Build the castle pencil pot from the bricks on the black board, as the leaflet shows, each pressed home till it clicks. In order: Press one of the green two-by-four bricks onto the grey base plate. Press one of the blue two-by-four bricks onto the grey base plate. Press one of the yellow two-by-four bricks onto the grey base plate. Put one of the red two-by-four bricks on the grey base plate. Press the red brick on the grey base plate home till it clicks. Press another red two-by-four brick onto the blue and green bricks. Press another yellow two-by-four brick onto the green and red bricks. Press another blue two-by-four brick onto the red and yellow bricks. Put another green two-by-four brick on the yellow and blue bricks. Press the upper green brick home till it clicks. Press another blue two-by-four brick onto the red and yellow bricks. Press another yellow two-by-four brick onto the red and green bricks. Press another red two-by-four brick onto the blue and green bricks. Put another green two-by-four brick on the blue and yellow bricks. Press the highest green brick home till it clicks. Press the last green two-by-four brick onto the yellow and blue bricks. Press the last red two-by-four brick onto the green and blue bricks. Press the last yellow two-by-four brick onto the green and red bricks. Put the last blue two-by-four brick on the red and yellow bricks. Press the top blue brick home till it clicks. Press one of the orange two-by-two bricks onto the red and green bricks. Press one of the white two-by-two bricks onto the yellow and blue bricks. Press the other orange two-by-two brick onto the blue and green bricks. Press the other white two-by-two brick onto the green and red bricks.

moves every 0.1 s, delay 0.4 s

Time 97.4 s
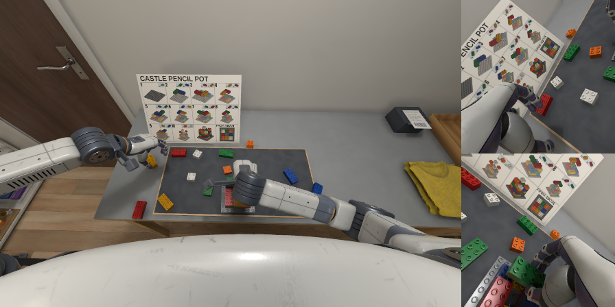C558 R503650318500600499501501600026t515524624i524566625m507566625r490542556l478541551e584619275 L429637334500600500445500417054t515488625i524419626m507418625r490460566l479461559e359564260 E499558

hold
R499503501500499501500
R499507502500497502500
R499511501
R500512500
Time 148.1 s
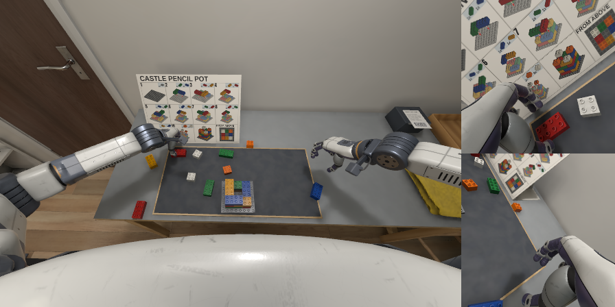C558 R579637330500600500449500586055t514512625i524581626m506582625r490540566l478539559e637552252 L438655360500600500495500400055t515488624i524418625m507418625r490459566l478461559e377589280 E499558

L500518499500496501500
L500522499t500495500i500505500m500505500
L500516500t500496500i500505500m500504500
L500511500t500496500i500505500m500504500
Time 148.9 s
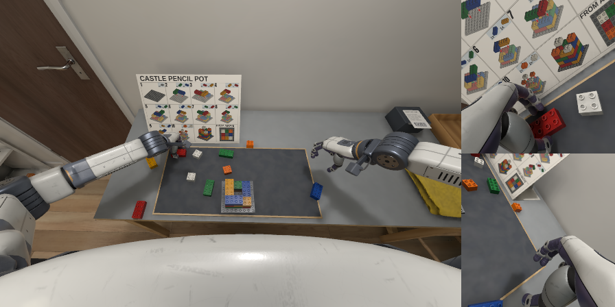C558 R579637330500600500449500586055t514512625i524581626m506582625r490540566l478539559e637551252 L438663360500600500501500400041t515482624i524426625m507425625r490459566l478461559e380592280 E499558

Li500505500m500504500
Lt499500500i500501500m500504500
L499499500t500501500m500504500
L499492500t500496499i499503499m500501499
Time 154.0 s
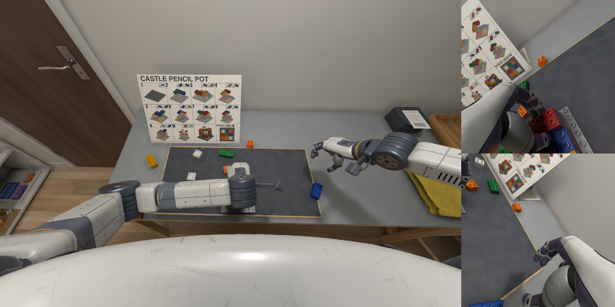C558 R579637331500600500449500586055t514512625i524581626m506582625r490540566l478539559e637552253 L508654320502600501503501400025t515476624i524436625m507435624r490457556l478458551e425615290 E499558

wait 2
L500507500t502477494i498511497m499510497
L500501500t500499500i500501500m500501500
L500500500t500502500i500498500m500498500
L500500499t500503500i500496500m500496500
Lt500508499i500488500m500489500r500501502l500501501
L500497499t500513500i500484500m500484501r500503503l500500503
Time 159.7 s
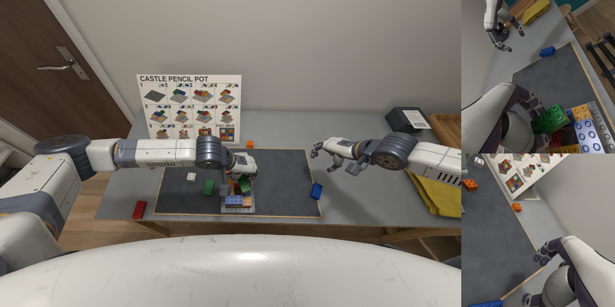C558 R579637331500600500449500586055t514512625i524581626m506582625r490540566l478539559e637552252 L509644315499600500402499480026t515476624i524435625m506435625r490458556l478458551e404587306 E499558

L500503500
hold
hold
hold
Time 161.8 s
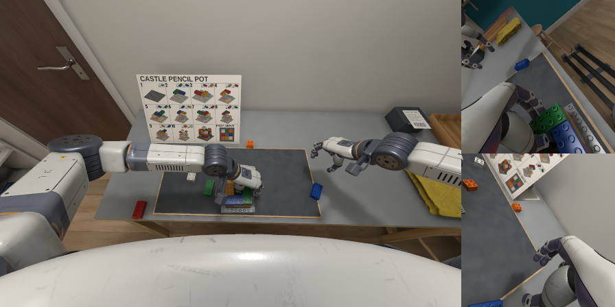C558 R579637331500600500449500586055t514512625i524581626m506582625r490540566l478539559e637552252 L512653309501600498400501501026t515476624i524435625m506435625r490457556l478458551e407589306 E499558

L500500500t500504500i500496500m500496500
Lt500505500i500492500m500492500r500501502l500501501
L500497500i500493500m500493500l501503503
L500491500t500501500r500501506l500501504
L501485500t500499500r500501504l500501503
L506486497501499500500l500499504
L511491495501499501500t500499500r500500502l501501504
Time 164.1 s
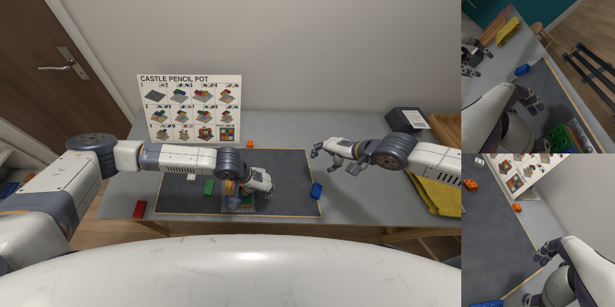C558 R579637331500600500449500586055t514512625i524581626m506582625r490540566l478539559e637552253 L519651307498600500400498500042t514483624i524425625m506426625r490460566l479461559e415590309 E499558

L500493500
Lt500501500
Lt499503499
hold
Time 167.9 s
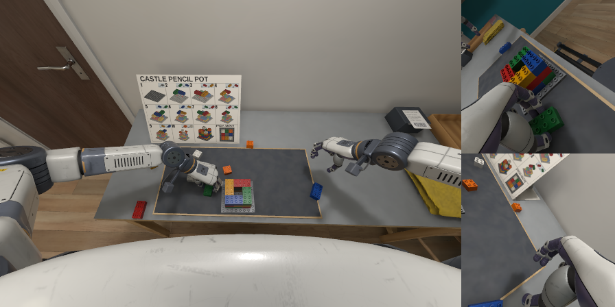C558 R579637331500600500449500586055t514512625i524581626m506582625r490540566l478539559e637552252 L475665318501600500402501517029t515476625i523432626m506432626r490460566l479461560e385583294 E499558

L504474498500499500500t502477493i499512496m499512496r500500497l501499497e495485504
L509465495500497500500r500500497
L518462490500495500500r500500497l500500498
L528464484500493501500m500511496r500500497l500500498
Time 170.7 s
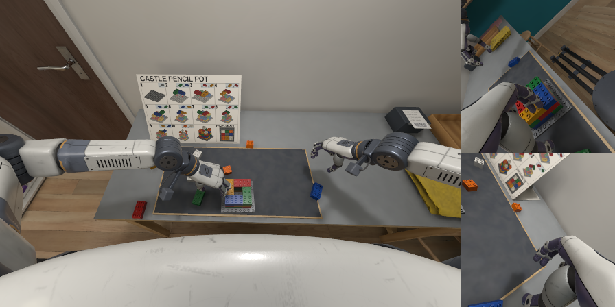C558 R579637331500600500449500586055t514512625i524581626m506582625r490540566l478539559e637552252 L479646308500600500401500514054t515488624i524419626m506419625r490460566l478461559e380574294 E499558

L488516501500503500500
L494512501
L499506500500501500500
L500502500
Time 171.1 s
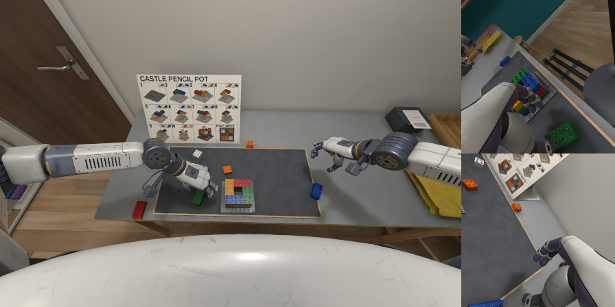C558 R579637331500600500449500586055t514512625i524581626m506582625r490540566l478539559e637552252 L469651309500600500403500523054t515488624i524419626m506419625r490460566l478461559e376573289 E499558

hold
hold
L500509501t500494500i500505500m500505500e503500504
L500518502500500501500e506505505
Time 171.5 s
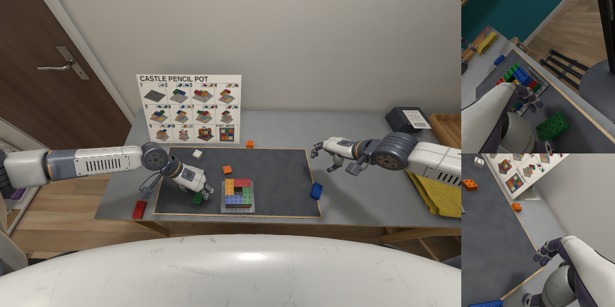C558 R579637331500600500449500586055t514512625i524581626m506582625r490540566l478539559e637552252 L465656309500600500403500526054t515488624i524419626m506419625r490460566l478461559e375575288 E499558

L500521502t500495500i500506500m500505500
L500517500t500496500i500507500m500505500
L500511500t500496500i500507500m500505500
L500506500t500496500i500507499m500505500
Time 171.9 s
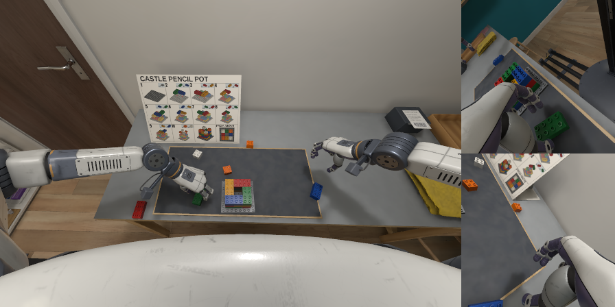C558 R579637331500600500449500586055t514512625i524581626m506582625r490540566l478539559e637552252 L465658309500600500403500526049t515485624i524421626m506422625r490460566l478461559e376575288 E499558

L500503500t500496500i500507499m500505500
L500502500t500496500i500506500m500505500
Lt500495500i500505500m500505500
L500500500t500500499i500499500m500505500
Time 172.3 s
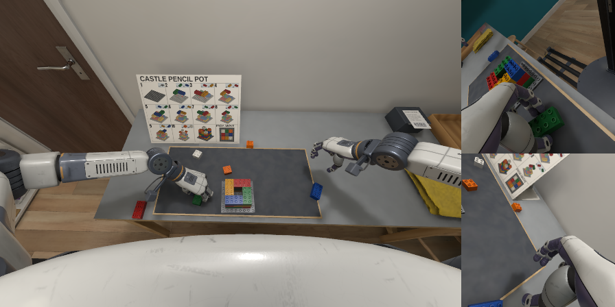C558 R579637331500600500449500586055t514512625i524581626m506582625r490540566l478539559e637552252 L465664309499600500403499526036t515480624i524430626m506428625r490460566l478461559e378578289 E499558

Lt500498499i499503499m500501499
Lt501489498i499507498m500504498r500500499l501499499
L500493500t502479496i498511498m500507497r500500497l501499498
L501484500500499500500t502474493i498512496m500510496l501499497
L507471500500498500500t502476493i498513496r500500497
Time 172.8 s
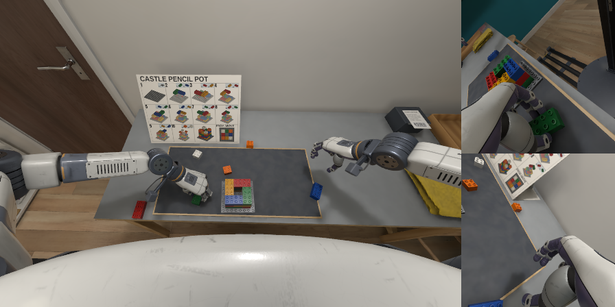C558 R579637331500600500449500586055t514512625i524581626m506582625r490540566l478539559e637552252 L465665309499600500403499526029t515478625i524434626m506434626r490460566l478461559e378578289 E499558

L515463498500496500500t502476493i498514496m499511496r500500497l500500498
L530460497500493500500r500500497l500500498
L542464496500489500500r500500497l500500498e514493520
L552472495500487500500e525501527
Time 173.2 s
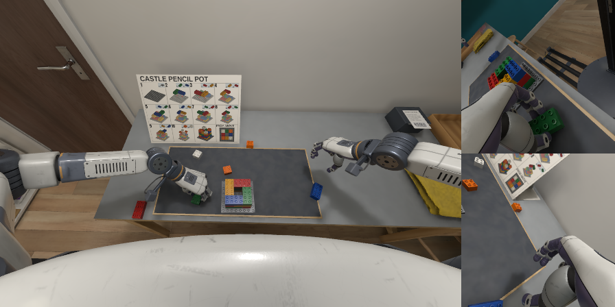C558 R579637330500600500449500586055t514512625i524581626m506582625r490540566l478539559e637552252 L466662309499600500403499526026t515476624i524435626m506434625r490460564l479460557e377577289 E499558

L554480494500487499500r500499497l500499498
L548491494500489499500
L537500495500490499500
L521506497r499499498l500499498
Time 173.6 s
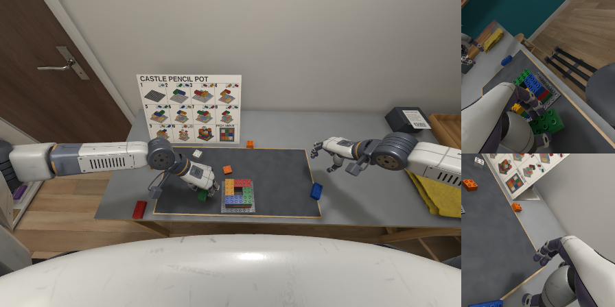C558 R579637331500600500449500586055t514512625i524581626m506582625r490540566l478539559e637552252 L475648309499600500401499517026t515476624i523435626m506434625r490460560l479460554e379574293 E499558

L509507499
L501506500
L499503500
hold
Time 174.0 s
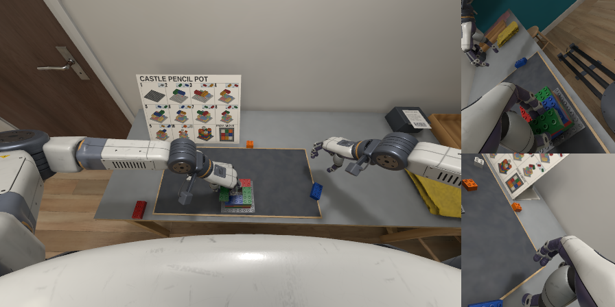C558 R579637330500600500449500586055t514512625i524581626m506582625r490540566l478539559e636552252 L493644306500600500400500502026t515476624i523435626m506434625r490459558l479459553e389578301 E499558

hold
hold
L501502501497498500500
L501504501495497500500
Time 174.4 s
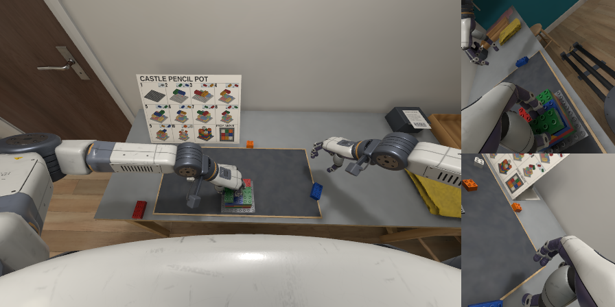C558 R579637331500600500449500586055t514512625i524581626m506582625r490540566l478539559e637552252 L496646306500600500400500500026t515476624i523435626m506434625r490458556l478458551e392581301 E499558

L501506501495497500500
L501505500
L500504500
L500503500
L500502500
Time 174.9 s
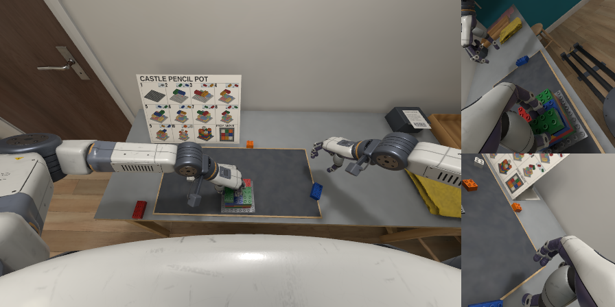C558 R579637331500600500449500586055t514512625i524581626m506582625r490540566l478539559e637552252 L496647306500600497400500498026t515476624i523435626m506434625r490458556l478458551e392581301 E499558

hold
hold
L500506500t503465487i498519493m500515494r500499500
L500510500t505458482i497523491m500519492
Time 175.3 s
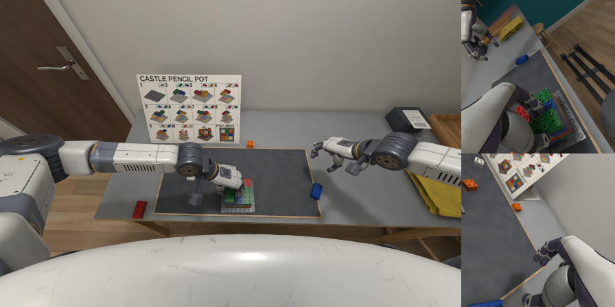C558 R579637331500600500449500586055t514512625i524581626m506582625r490540566l478539559e637552252 L496648306500600495400500497026t515476624i523435626m506434625r490458556l478458551e392582301 E499558

L500513500t505457481
L499515500
L500515500m498519491
L499515500
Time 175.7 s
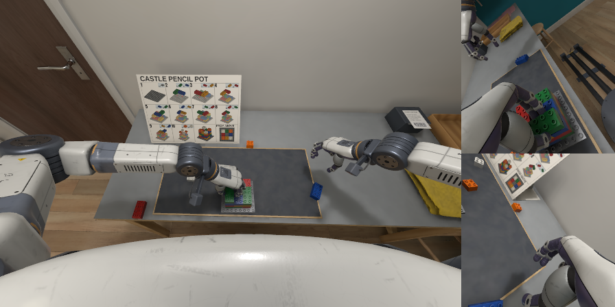C558 R579637331500600500449500586055t514512625i524581626m506582625r490540566l478539559e637552252 L496648306500600495400500497025t515476624i524436626m506435625r490458556l478458551e392582301 E499558

hold
hold
hold
hold
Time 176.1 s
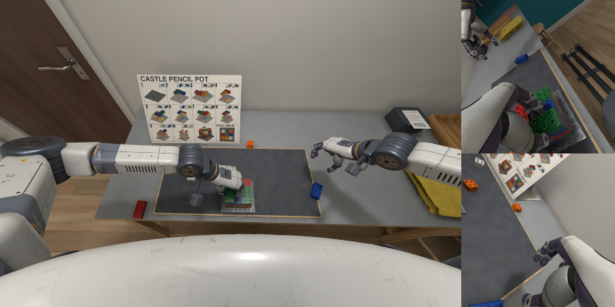C558 R579637331500600500449500586055t514512625i524581626m506582625r490540566l478539559e637552253 L496650307501600496400501497025t515476624i524437625m506436624r490457556l478458551e393583301 E499558

hold
L499507500t502476494i499511497m500509497
L499501500t501500500i500501500m500501500
L499500500t500502500i500498500m500498500
Lt500504500i500496500m500496500
L498500500t500508499i500489500m500489500r500501502l500501501
L499498500t500512499i500481499m500482500r500501504l501503503
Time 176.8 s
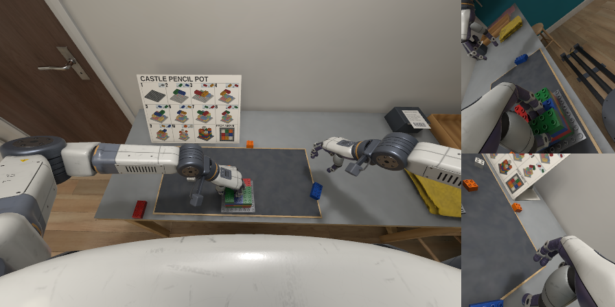C558 R579637331500600500449500586055t514512625i524581626m506582625r490540566l478539559e637552253 L496649307500600495400500497027t515478625i524436625m506436624r490457556l478458551e393583301 E499558

L498489500t500507500i500487500m500488501l501502505
L495482499t500502500i500494500m500495501r500501506
L478482497r500501505l500500502e479481492
L461489496501501500500i500501500r500501505l500500502
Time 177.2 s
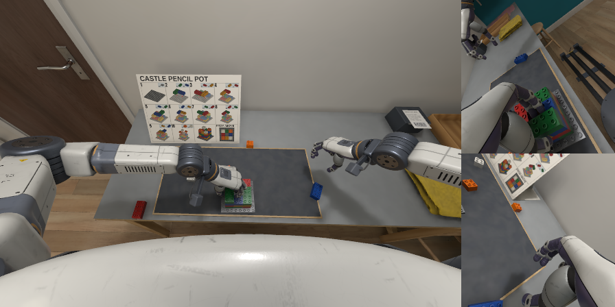C558 R579637331500600500449500586055t514512625i524581626m506582625r490540566l478539559e637552252 L496649306500600495400500497041t515484624i524428625m506427624r490458557l478459552e392583301 E499558

L448495494t500499500r500500502
L443500493501501500500r500500501l500500502
L444502493500501500500
L445504493500501500500l501500502
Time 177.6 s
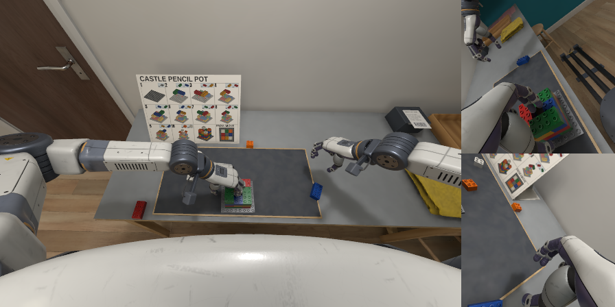C558 R579637330500600500449500586055t514512625i524581626m506582625r490540566l478539559e636552252 L491644306500600495400500497055t515489624i524418625m506419625r490460564l478461556e389579300 E499558

L444504494500501500500
L445505494501501500500
L444506494501502501500
L444508493
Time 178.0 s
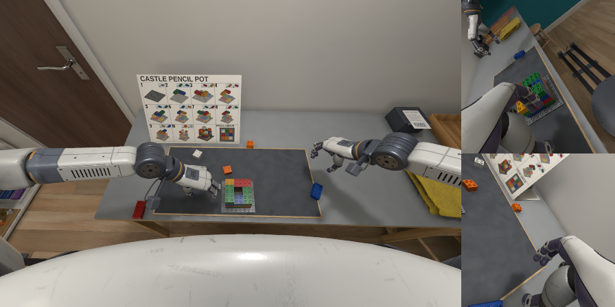C558 R579637331500600500449500586055t514512625i524581626m506582625r490540566l478539559e637552252 L470643303500600497400500498054t515488624i524419625m506419625r490460566l478461558e373571287 E499558

L444508493
L445509494501501500500
L445510494
L446512494501502500500
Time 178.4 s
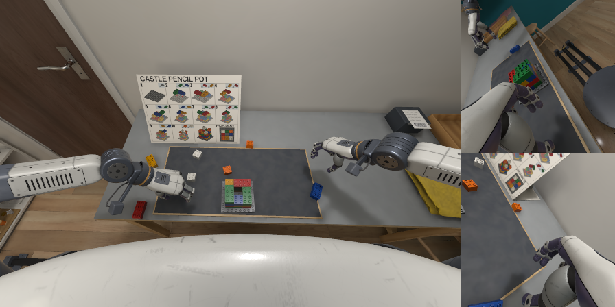C558 R579637331500600500449500586055t514512625i524581626m506582625r490540566l478539559e637552252 L446646301500600498400500500054t515488624i524419625m506419625r490460566l479461559e360562265 E499558

L449515494
L456516495
L469516497
L481515498501501501500
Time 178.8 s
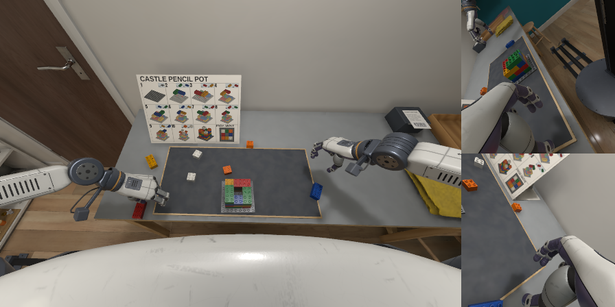C558 R579637331500600500449500586055t514512625i524581626m506582625r490540566l478539559e637552252 L427649298500600499400500501054t515488624i524419625m506419625r490460566l479461559e357558254 E499558

L492510499
hold
L500500501500500500500
hold
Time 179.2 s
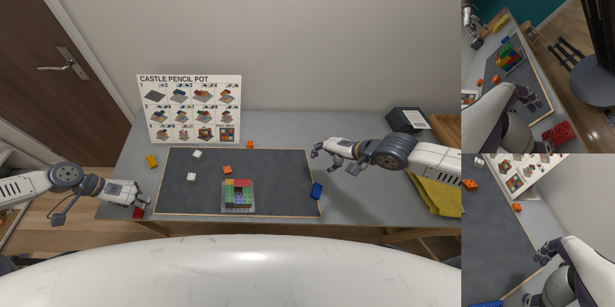C558 R579637331500600500449500586055t514512625i524581626m506582625r490540566l478539559e637552252 L412655297500600499400500502054t515488624i524419625m506419625r490460566l479461559e355555248 E499558

hold
L500500500
L499507501500501500500t500495500i500505500m500505500
L497520502500502500500
L497527502500502500500t500495500i500505500m500505500e504513518
L498524502t500496500i500505500m500505500e503509514
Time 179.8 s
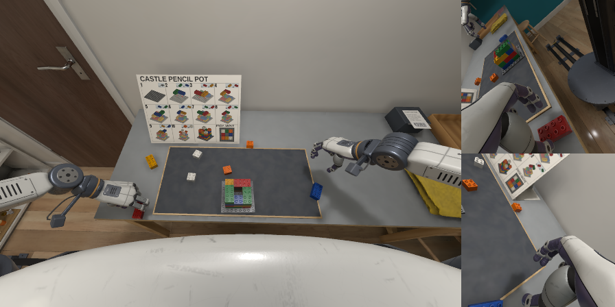C558 R579637331500600500449500586055t514512625i524581626m506582625r490540566l478539559e637552252 L411656297500600500400500503054t515488624i524419625m506419625r490460566l479461559e355556248 E499558

L499516501500501500500t500496500i500505500m500505500
L500509499t500496500i500505500m500505500
L500505499t500496500i500505500m500505500
L500502500t500496500i500505500m500505500
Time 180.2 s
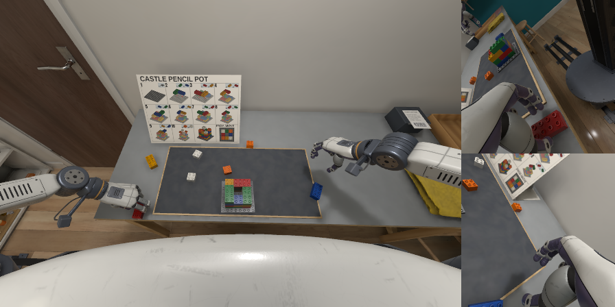C558 R579637331500600500449500586055t514512625i524581626m506582625r490540566l478539559e637552252 L410663297500600500400500505043t515483624i524424625m506424625r490460566l479461559e356558251 E499558

Lt500496500i500505500m500505500
Lt500496500i500505500m500505500
Lt500496499i499502499m500501499
Lt501487497i499505498m500505498r500500498l500500498
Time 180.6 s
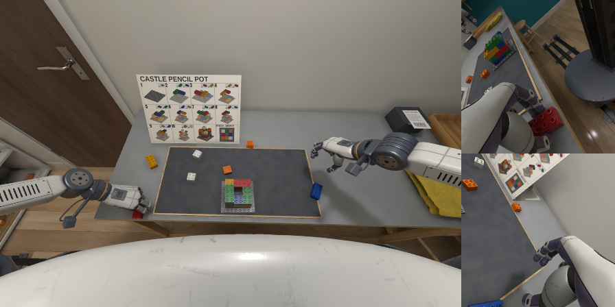C558 R579637331500600500449500586055t514512625i524581626m506582625r490540566l478539559e637552252 L410667297500600500400500505032t515478624i524431625m506431625r490460566l479461559e357560254 E499558

L500497500t502478494i499509497m500508496r500500497
L501490500t502478493i499510497m500510496r500500497l501500497
L509481501500504500500t502478494i498512497m500511496r500500497
L521474501500512500500r500500497l501499498
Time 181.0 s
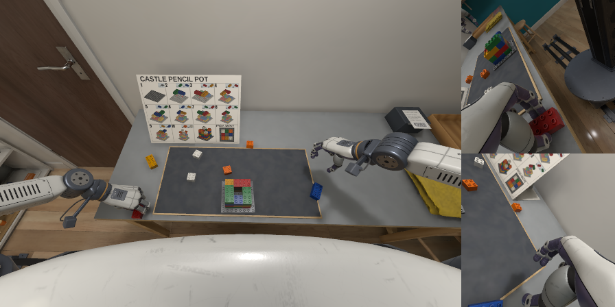C558 R579637331500600500449500586055t514512625i524581626m506582625r490540566l478539559e637552252 L410667297500600500400500505028t515477624i524433625m506433625r490460566l479461559e357561254 E499558

L534473502500519500500m499511496r500500497l500500498
L545474503500522500500i499511497r500500497l500500498
L551478503500523500500e509508534
L554480503500524500500r500499497l500499498e514510543
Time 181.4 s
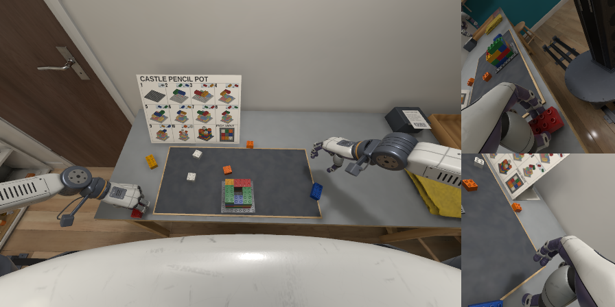C558 R579637331500600500449500586055t514512625i524581626m506582625r490540566l478539559e637552252 L412662298500600500400500509026t515475624i524434625m507434625r490460562l479461556e357559253 E499558

L555482503500524500500
L555484503499523500500
L556486503500523500500r500499499l500499499
L556487503500522500500e535511555
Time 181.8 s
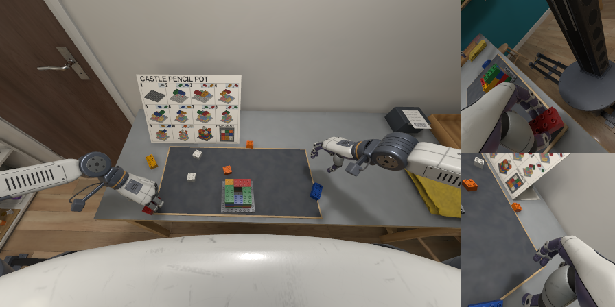C558 R579637331500600500449500586055t514512625i524581626m506582625r490540566l478539559e637551252 L429653298500600500407500537026t515475624i524434625m506434625r490460559l479461554e358561260 E499558

L557488503500522499500e542510556
L556489503500522500500r499499499l500499499e547509554
L556489503500523500500e553509551
L557490503500523500500e559508548
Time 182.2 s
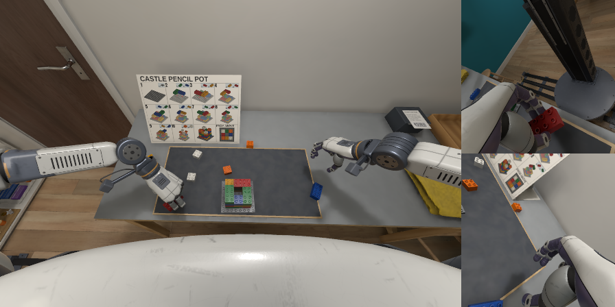C558 R579637331500600500449500586055t514512625i524581626m506582625r490540566l478539559e637552252 L450647299500600500423500564026t515475624i524434625m506434625r490459557l478459552e367566279 E499558

L557491503500523499500e563506543
L558493503500524500500
L557493503500524500500
L557495503500525500500
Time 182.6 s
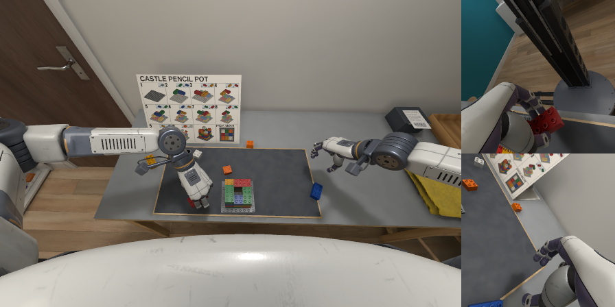C558 R579637331500600500449500586055t514512625i524581626m506582625r490540566l478539559e637552252 L471642300500600500445500584026t515475624i524434625m506434625r490458556l478458551e385569300 E499558

L551498502500524499500e569503518
L541502501500521500500
L526505501501515500500
L512507501
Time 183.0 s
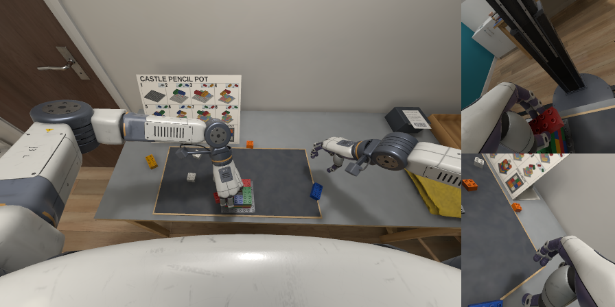C558 R579637330500600500449500586055t514512625i524581626m506582625r490540566l478539559e637552252 L494640302500600500474500597026t515475624i524434625m506434625r490458556l478458551e410572315 E499558

L502506501
hold
hold
hold
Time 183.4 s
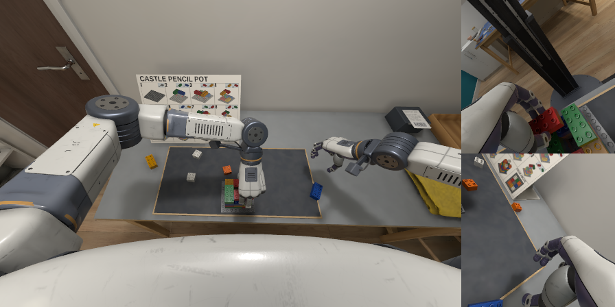C558 R579637330500600500449500586055t514512625i524581626m506582625r490540566l478539559e636552252 L508640302500600500499500600026t515475624i524434625m506434625r490458556l478458551e433573320 E499558

hold
L500503498499501501500
L500506498
L500511498499501501500
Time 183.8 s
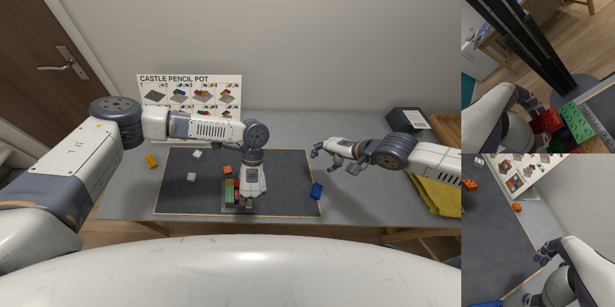C558 R579637331500600500449500586055t514512625i524581626m506582625r490540566l478539559e637552252 L508642302500600500500500600026t515475624i524434625m506434625r490458556l478458551e435574320 E499558

L500513499
L499512499
L498508500
L498505500
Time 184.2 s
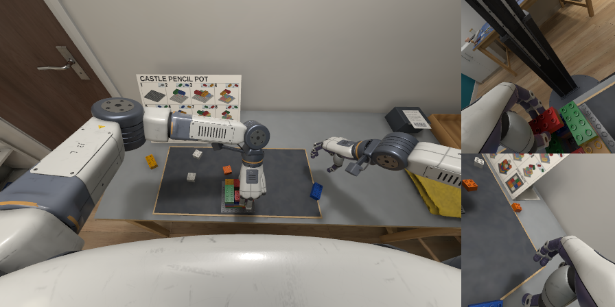C558 R579637331500600500449500586055t514512625i524581626m506582625r490540566l478539559e637552252 L508643302499600500501500600026t515475624i524434625m506434625r490458556l478458551e435574320 E499558

L498504500
L499504500
L500503500
hold
